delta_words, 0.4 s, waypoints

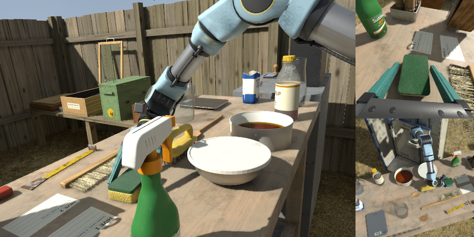R -129 303 521, -30 61 -74, -93 0 38, 80. Camera 328, -2 29 96, 100 7 0

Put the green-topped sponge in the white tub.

R right 1 near 1 tipaway 0 close 32
